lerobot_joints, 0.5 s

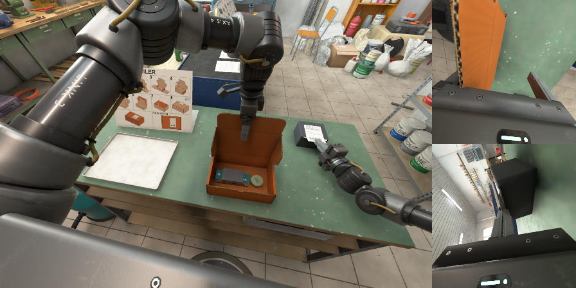R joints 52 52 -96 86 33 -12 -15, 680 -326 81, 93 33 -16, -17 0 -99, 0. L joints 112 -5 -115 72 -71 30 80, 564 5 228, -1 -1 -100, 100 5 -1, 110. Torso joints 762. Base. Head 12 50. Camera 121 16 634, 63 13 -76, 21 -98 0
{"right_j1.pos": 52.4, "right_j2.pos": 51.8, "right_j3.pos": -96.1, "right_j4.pos": 86.1, "right_j5.pos": 32.7, "right_j6.pos": -11.7, "right_j7.pos": -15.3, "right_grip.pos": 0, "left_j1.pos": 111.7, "left_j2.pos": -5.3, "left_j3.pos": -114.8, "left_j4.pos": 71.6, "left_j5.pos": -71.0, "left_j6.pos": 29.8, "left_j7.pos": 80.1, "left_grip.pos": 100, "t1.pos": 761.7, "forward.pos": 0.0, "left.pos": 0.0, "turn_left.pos": 0.0, "pan.pos": 12.0, "tilt.pos": 50.1}

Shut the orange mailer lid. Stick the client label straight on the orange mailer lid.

{"right_j1.pos": 54.6, "right_j2.pos": 54.4, "right_j3.pos": -95.4, "right_j4.pos": 91.0, "right_j5.pos": 30.1, "right_j6.pos": -14.1, "right_j7.pos": -15.6, "right_grip.pos": 0, "left_j1.pos": 107.6, "left_j2.pos": -2.5, "left_j3.pos": -113.8, "left_j4.pos": 91.5, "left_j5.pos": -66.1, "left_j6.pos": 7.9, "left_j7.pos": 96.6, "left_grip.pos": 100, "t1.pos": 760.3, "forward.pos": 0.1, "left.pos": 0.0, "turn_left.pos": 0.0, "pan.pos": 12.0, "tilt.pos": 50.0}
